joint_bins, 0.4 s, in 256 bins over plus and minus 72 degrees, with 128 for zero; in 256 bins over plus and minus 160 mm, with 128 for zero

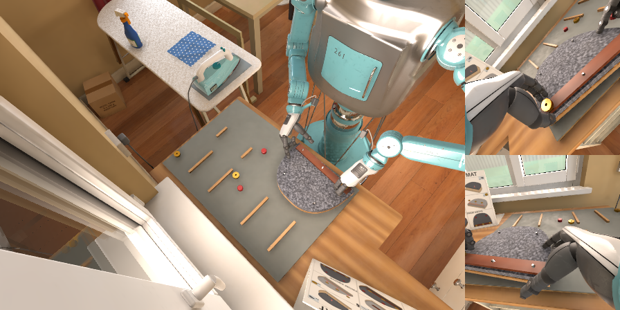R joints -1 13 -38 119 -5 -50 73, 384 15 56, 13 71 -69, 97 -22 -4, 67, tips 15 -12 123, 16 95 126, 6 44 75. L joints 54 65 -85 132 16 -64 75, 390 230 65, 0 0 -100, -99 14 0, 39, tips 15 -20 124, 24 -74 125, 7 -74 125. Torso joints 302. Base. Camera 849 310 1043, -24 -41 -88, -72 69 -12

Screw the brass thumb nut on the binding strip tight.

128 128 128 127 128 129 128 178 128 128 128 128 130 127 128 128 128 128 127 128 129 128 127 128 76 128 120 127 127 131 128 128 132 127 128 128 128 128
